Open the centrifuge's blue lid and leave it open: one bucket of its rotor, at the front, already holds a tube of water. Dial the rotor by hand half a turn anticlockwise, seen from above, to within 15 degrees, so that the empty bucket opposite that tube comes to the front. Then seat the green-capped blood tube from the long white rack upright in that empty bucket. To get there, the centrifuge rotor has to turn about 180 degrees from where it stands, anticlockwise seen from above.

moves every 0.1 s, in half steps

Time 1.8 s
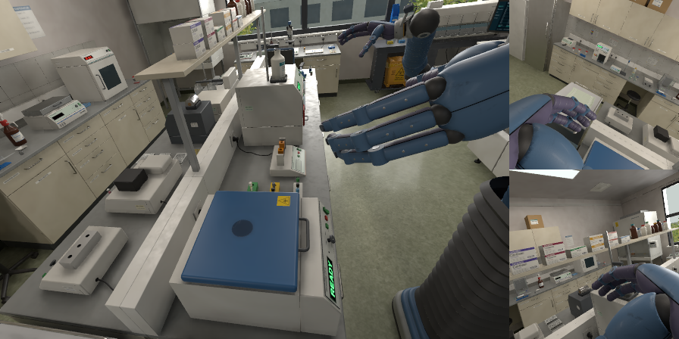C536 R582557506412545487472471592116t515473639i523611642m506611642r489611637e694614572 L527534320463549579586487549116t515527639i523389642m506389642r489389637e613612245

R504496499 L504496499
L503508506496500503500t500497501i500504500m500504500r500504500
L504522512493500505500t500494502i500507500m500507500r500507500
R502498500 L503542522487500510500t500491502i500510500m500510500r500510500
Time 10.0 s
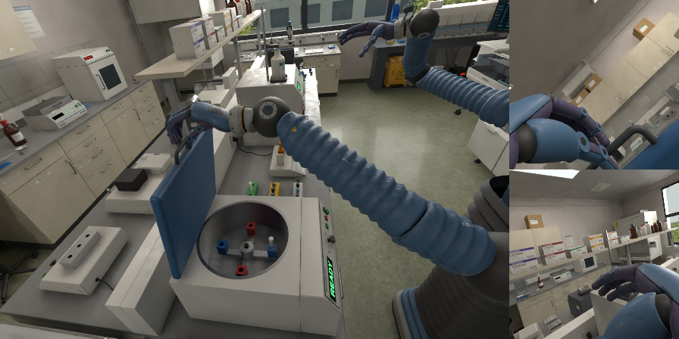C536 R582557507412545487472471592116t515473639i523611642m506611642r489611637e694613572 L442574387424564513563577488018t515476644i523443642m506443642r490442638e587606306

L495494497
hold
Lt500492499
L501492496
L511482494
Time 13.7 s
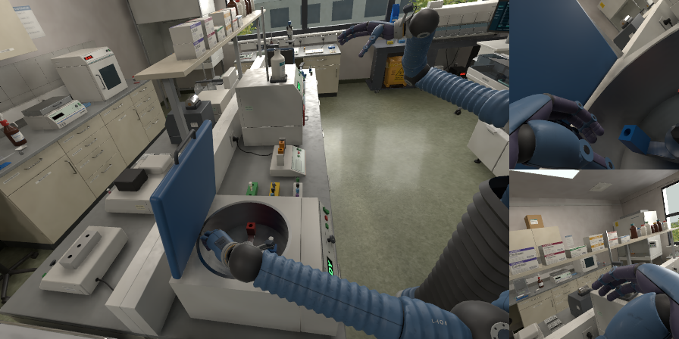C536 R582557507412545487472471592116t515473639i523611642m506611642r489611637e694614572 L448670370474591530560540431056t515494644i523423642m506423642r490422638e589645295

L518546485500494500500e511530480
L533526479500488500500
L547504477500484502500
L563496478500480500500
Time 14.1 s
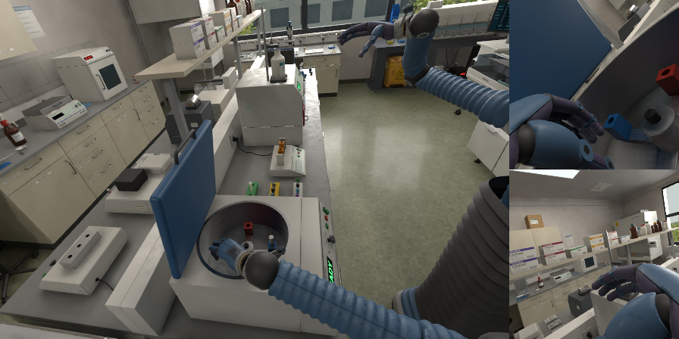C536 R582557507412545487472471592116t515473639i523611642m506611642r489611637e694614572 L456677366470591527567541438056t515493644i523423642m506423642r490422638e594650283

L577494488500476500500
L584496505500474500500
L583498524502474500500
L573498541502472498500
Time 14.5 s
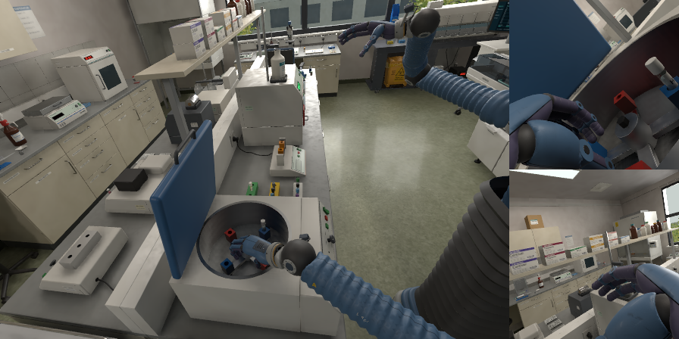C536 R583557506412545487472471592116t515473639i523611642m506611642r489611637e694614572 L473677368465591521577541452056t515494644i523423642m506423642r490422638e601648265

L563498555502472498500
R502498500 L547498570500472500500e487520532
L532496576500472500500e474518557
L513494581500470500500e466516578
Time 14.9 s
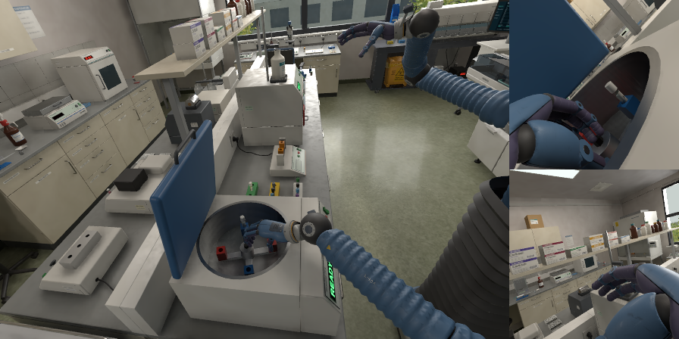C536 R582557507412545487472471592116t515473639i523611642m506611642r489611637e694614572 L481677383462591514586541469056t515494644i523423642m506423642r490422638e600652270

L494494582500470500500e462512593
L475498577500472500500
R501494496 L462496567500474500500
L459496549498478500500
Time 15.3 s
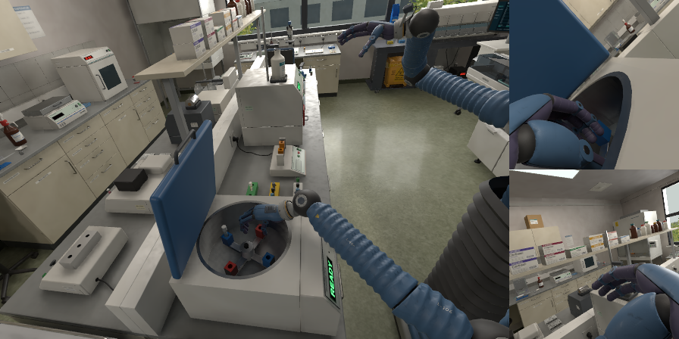C536 R582557507412545487472471592116t515473639i523611642m506611642r489611637e694614572 L475677398460591506591541488057t515494644i523423642m506423642r490422638e592654290

R503496493 L462496532498484500500
L470496517500488500500
L479496509500492502500
L490496504500496502500
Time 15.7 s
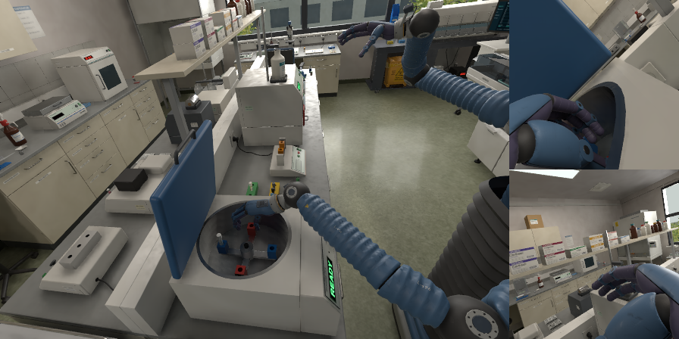C536 R582557506412545487472471592116t515473639i523611642m506611642r489611637e694614572 L469677403460591503591541495057t515494644i523423642m506423642r490422638e589653302

hold
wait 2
Rm500499500
Ri497500500m499482499r500490501
Ri495500500m498446483r499454493
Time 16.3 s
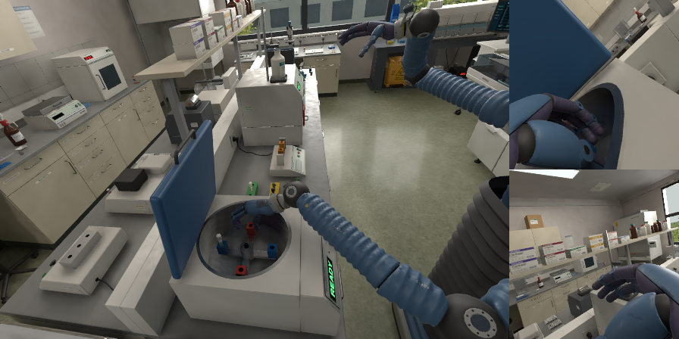C536 R582557507412545487472471592116t515473639i521611642m505597641r489603638e694614572 L469677403459591503591541495057t515494644i523423642m506423642r490422638e589653302

Ri493500500m500433457r500430467
Rm502450444r502438441
Rm502480465r502470449
Rr501493471
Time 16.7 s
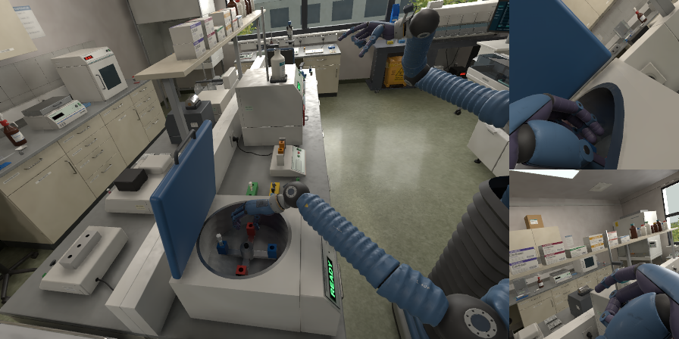C536 R582557507412545487472471592085t515473639i515611642m506535587r491531579e694614572 L469677403459591503591541495057t515494644i523423642m506423642r490422638e589653302

Rm500499493r501499492
Rr500500494
R497504496500498500500t500504501i500496500 L503488495
R490522498502494498500t500507502i500493500 L505470495e496484503
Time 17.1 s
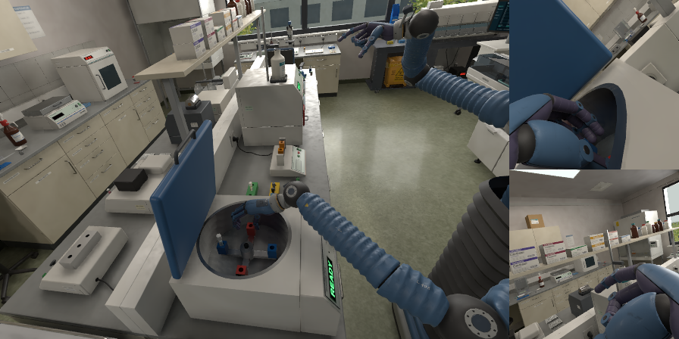C536 R582558506412545486471471591084t515474639i515610642m506534580r491531571e694614572 L469676402459591502591541495057t515494644i523423642m506423642r490422638e589653302

R482544501504490497500t500510502i500491500 L507454493
R474562502504486497500t500511502i500490500 L511444492500502500500
R466578501503484495500t500509503i500490500e532538513 L513432494500504502500
R460588500505482493500t500510501i500490500e530536512 L513416494501504506500
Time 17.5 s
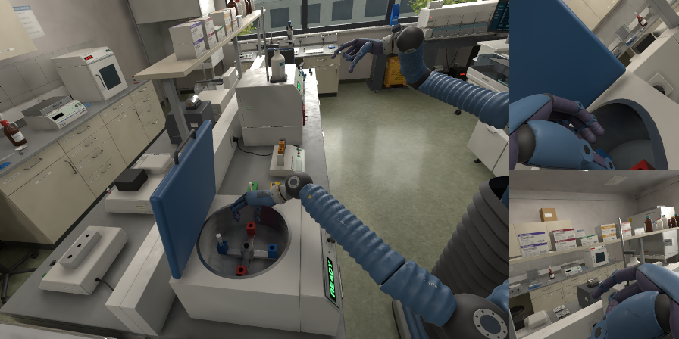C536 R575574507415549478460470587062t515488643i515595642m506534580r491531570e699620574 L471663401458591503590542493057t515494644i523423642m506423642r490422638e588648300

R458592501505480493500t500511500i500490500e530534510 L515406490501504508500
R458594501505480495500t500510498i500489500e530532508 L516400485501504508500
R458594501505480495500i500489500 L518402471501504508500
R456592503505480493500i500489500 L524406456502506510500
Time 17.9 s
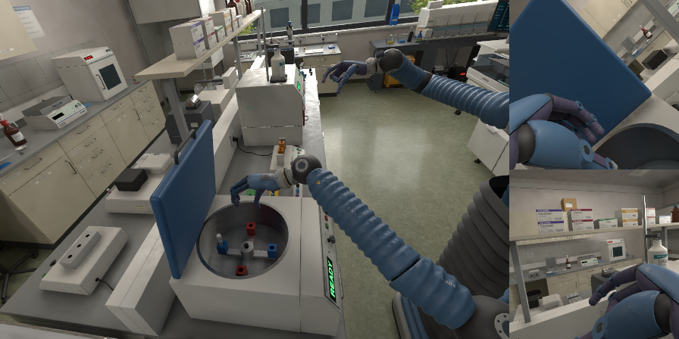C536 R565595508422554468446469579045t515498643i515581642m506534580r491531570e705627576 L474642397452588505587548491057t515494644i523423642m506423642r490422638e588640295

R456596503505480493500t500505499i500490500 L529424437502508510500e516482437
R458594501505478495500t500505501i500490500 L532438420504510512500e526488417
R458592501505478495500t500508501i500490500 L534452408504510512500
R458590501505480493500t500510501i500495500e493522497 L534462404504510510500
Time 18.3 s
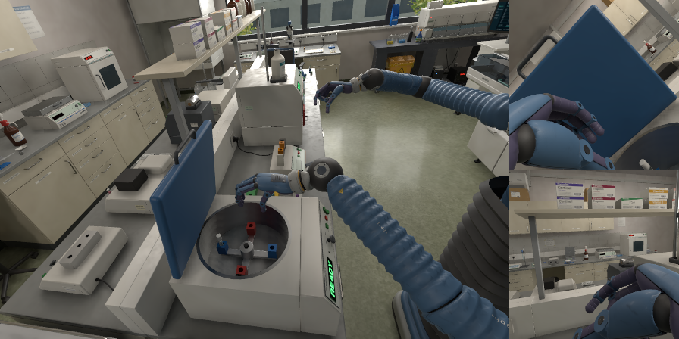C536 R556617508430559458433469568031t516505644i515568642m506535580r491531570e708634576 L480630381445583510582556486057t515494644i523423642m506423642r490422638e594637276

R456594503505480493500t499511501i499495500e491520497 L534466404504510510500
R456594505505480495500t499512501e485524494 L533468402504510512500
R456594503505480495500t499502500i500496499e479524493 L535468401504510512500
R456592501505482493500t499503501i501495499m501499497r500501497 L536464403504510510500
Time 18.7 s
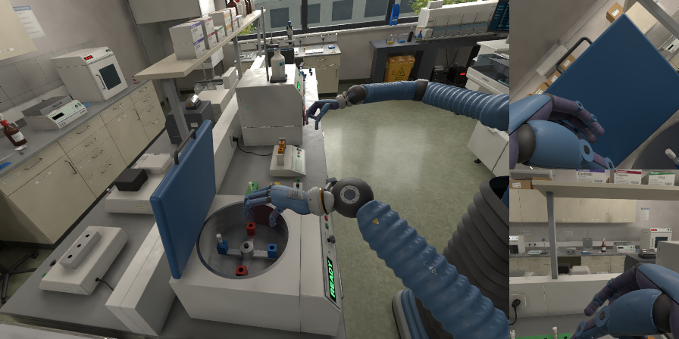C536 R546638508440563451423470555022t516513644i515564642m506535580r491531570e706638575 L487623360440578516576563481057t515494644i523423642m506423642r490422638e605638256

R458594501505482493500t499502500i500499500m500499501r501500500 L534468404504510510500
R462596500505484495500t499504500i500501501 L533468402504510510500e564494419
R465596499506486497500m500499501r500500502 L533466400504510510500e569488421
R469598497504488497500t499504500i500501500 L535464401504510512500e570490426
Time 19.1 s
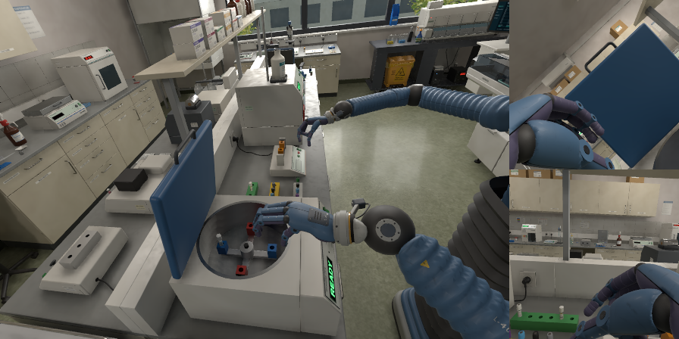C536 R539657509448567447416471546020t516514645i515564643m506536580r492531570e700643573 L492617342436574522570568478057t515494644i523423642m506423642r490422638e619636238

R471600496502492498500t499504500 L534468404504510512500e568490433
R475602496502494498500t499503500i500496499m500499499r500500499 L534470404504510510500
R481596497502496498500t499500500i499500500m500499501r500499500 L530470408504510510500
R485584494i500501500r500499500e477532485 L528468421504510510500
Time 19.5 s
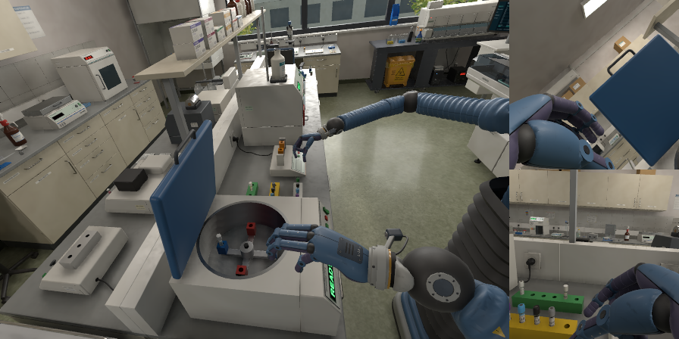C536 R533682508452569445413472541019t516515645i515563642m506536580r491531570e695650571 L499610320431567529562575474057t515494644i523423642m506423642r490422638e635634223

R491570495t499504500i500498499m501498499r500500499 L525476437501506506500
R495550497m501499497r500501497 L519482455501504504500
R498530500t499505500m500500496r500500496 L512490474501504504500
Rt499500500i500503501m500498501r500500502
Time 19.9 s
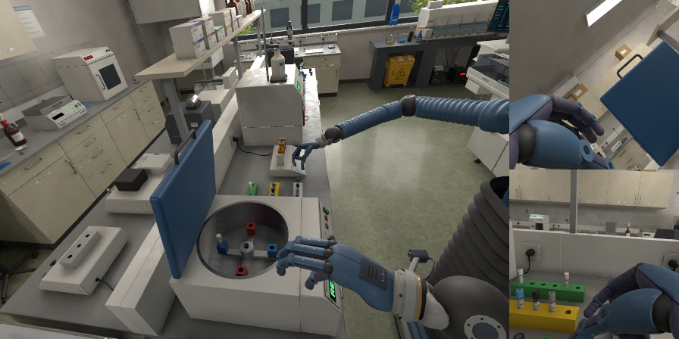C536 R532692507452569445413472541016t516518645i515561641m506536578r491531567e693655569 L502607312430564532558577473057t515494644i523423642m506423642r490422638e644631217

Rt498501500m500499501r500500503 L502496500
R502496500m500499501
Rm500499501
hold
hold
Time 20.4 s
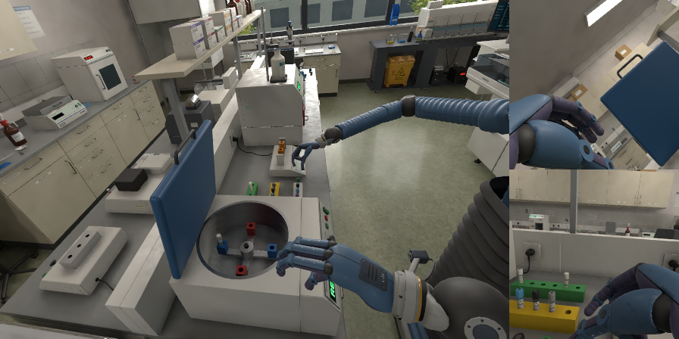C536 R531692507452569445413472541018t516517645i515564642m506536579r491531570e693656569 L502607312430564532558577473057t515494644i523423642m506423642r490422638e644631217

R506494501 L505496503
L505496505
hold
R502496502 L502496502
hold
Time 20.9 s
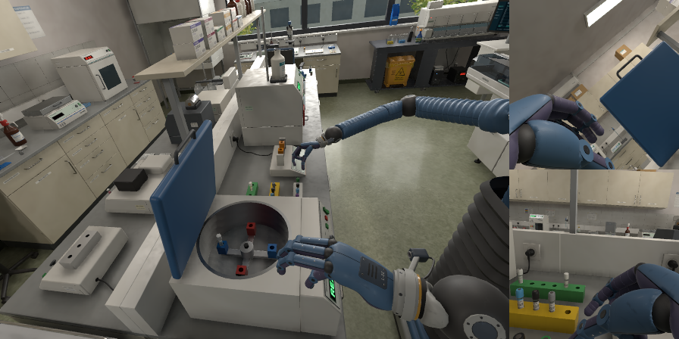C536 R532692507452569445413472541018t516517645i515564642m506536580r491531570e693655569 L502607312430564532558577473057t515494644i523423642m506423642r490422638e644631217

hold
R501502492
R495512483
R491520471
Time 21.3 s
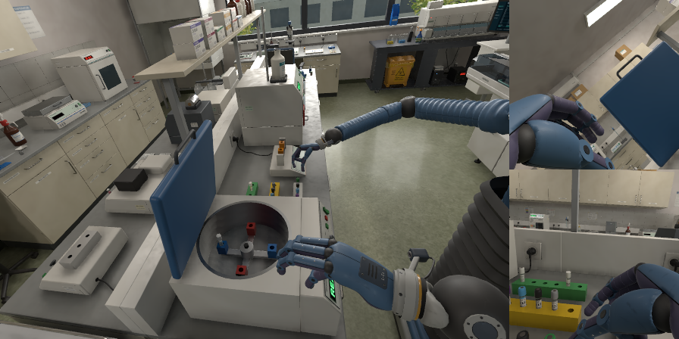C536 R531694505452569445413472541018t516517645i515564642m506536580r491531570e692657568 L502607312430564532558577473057t515494644i523423642m506423642r490422638e644631217

R489522465
R491522465
R494522473
R496518476
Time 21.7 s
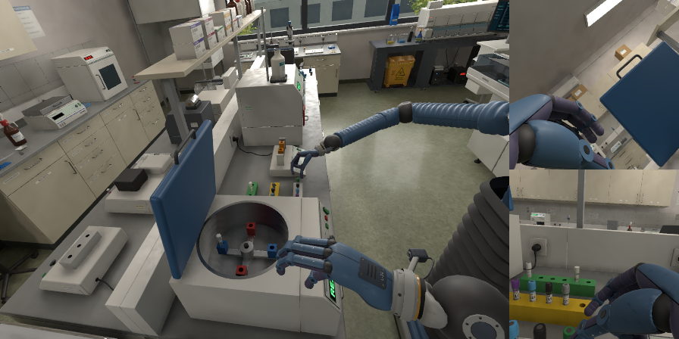C536 R529699498452569445413472541018t516517645i515564642m506536580r491531570e689663565 L502607312430564532558577473057t515494644i523423642m506423642r490422638e644631217

R499518480
R499516482
R500514486
R500508490
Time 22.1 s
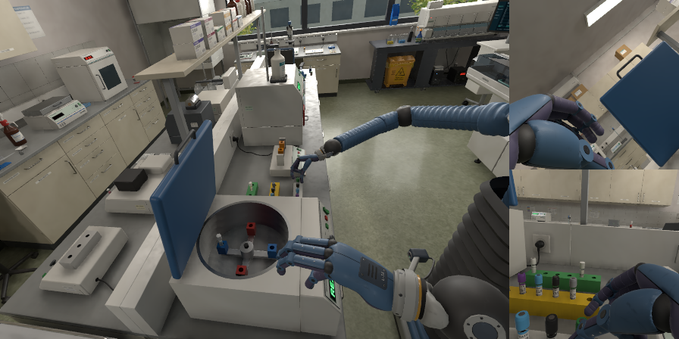C536 R528703494452569445413472541018t516517645i515564642m506536580r491531570e687667563 L502607312430564532558577473057t515494644i523423642m506423642r490422638e644631217

hold
R502498500
Rt499499500
Rt499503500i500496500
Rt499504500i500495500
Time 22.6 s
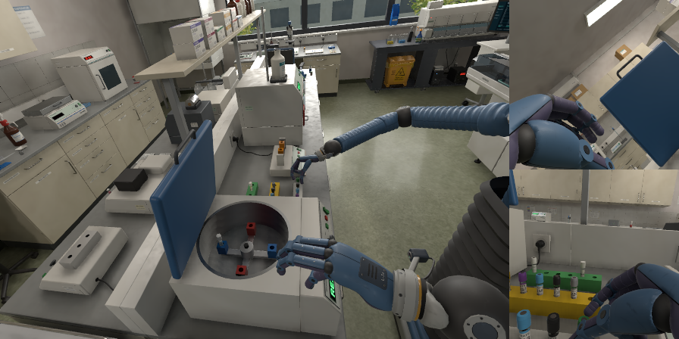C536 R528704494452569445413472541018t516517645i515563642m506536580r491531570e687668563 L502607312430564532558577473057t515494644i523423642m506423642r490422638e644631217

Ri500495500
Rt499504500i500495500
Rt499504500i500495500
Ri500495500
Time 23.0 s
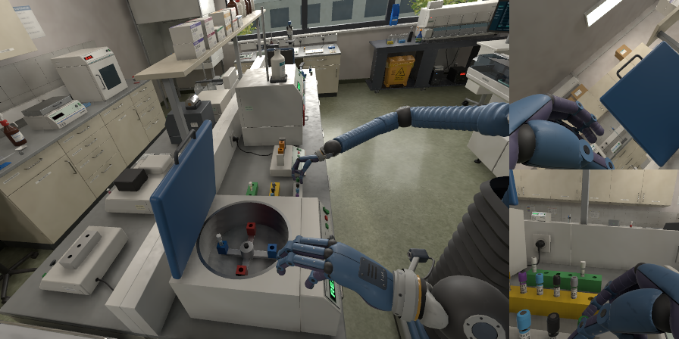C536 R528704494452569445413472541011t516520645i515556642m506536580r491531570e687668563 L502607312430564532558577473057t515494644i523423642m506423642r490422638e644631217

Rt499504500i500495500
Ri500494500
Rt499504500i500497500
Rt499503500i500496498
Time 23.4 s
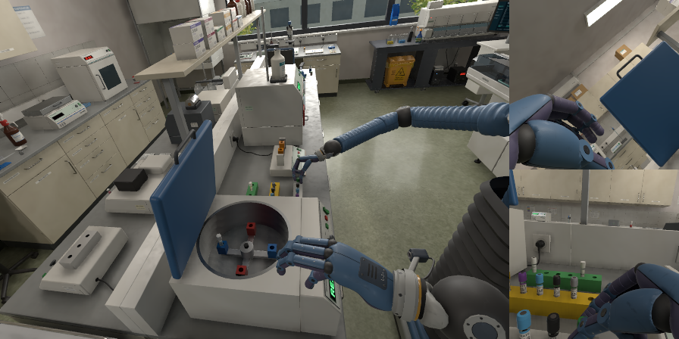C536 R528703494452569445413472541009t516521645i515553643m506536580r491531570e687668563 L502607312430564532558577473057t515494644i523423642m506423642r490422638e644631217

Rt499507500i501493496m501498498r500500497
Rt499511500i501490495m500500496r500500496
Rt499512500
Rm500500496r500501496
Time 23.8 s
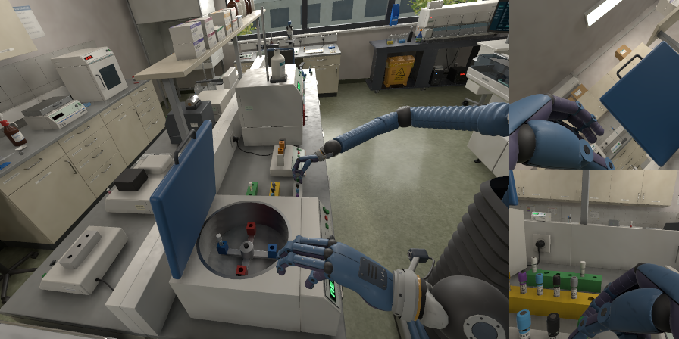C536 R528703494452569445413472541008t516522645i515552642m506537578r491532566e687668563 L502607312430564532558577473057t515494644i523423642m506423642r490422638e644631217

Rm501500496
Ri501490496r500501496
hold
Rm500500496r500501497
Rr500501497
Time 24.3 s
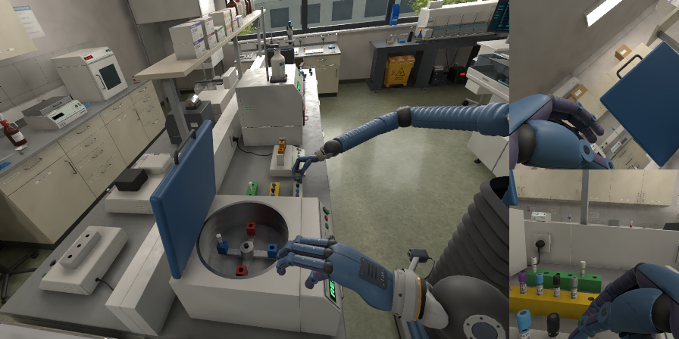C536 R528703494452569445413472541007t516523645i515552642m507538576r491533561e687668563 L502607312430564532558577473057t515494644i523423642m506423642r490422638e644631217

hold
R500498500m500500496r500501498
hold
Rm500500496r500502499
